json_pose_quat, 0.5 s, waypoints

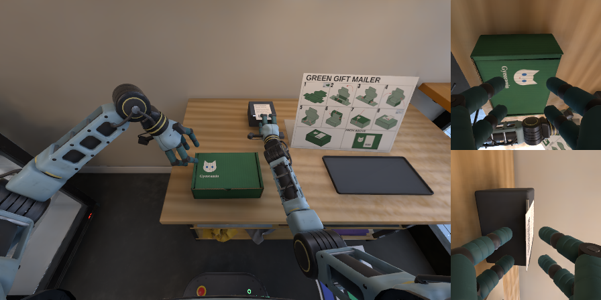R 722 -178 875, 99 0 -13, 13 0 99, 28, tips 18 -22 131, 19 22 131, -19 22 131, -19 -22 131. L 468 110 961, 9 -42 -90, 100 3 9, 44, tips 19 30 131, 19 -30 131, -19 -30 131, -19 30 131. Base. Head 0 50. Camera 131 1 1380, 64 0 -77, 0 -100 0
{"right": {"position": [0.722, -0.178, 0.875], "rotation": [0.465, 0.533, 0.532, 0.466], "gripper": 0.028, "thumb": [0.018, -0.022, 0.131], "index": [0.019, 0.022, 0.131], "middle": [-0.019, 0.022, 0.131], "ring": [-0.019, -0.022, 0.131]}, "left": {"position": [0.468, 0.110, 0.961], "rotation": [0.186, 0.688, 0.692, -0.121], "gripper": 0.044, "thumb": [0.019, 0.030, 0.131], "index": [0.019, -0.030, 0.131], "middle": [-0.019, -0.030, 0.131], "ring": [-0.019, 0.030, 0.131]}, "base": [0.000, 0.000, 0.000], "head": [-0.001, 0.873]}

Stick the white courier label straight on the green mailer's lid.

{"right": {"position": [0.731, -0.177, 0.875], "rotation": [0.463, 0.535, 0.532, 0.465], "thumb": [0.019, -0.022, 0.131]}, "left": {"position": [0.467, 0.109, 0.961]}, "head": [0.000, 0.871]}
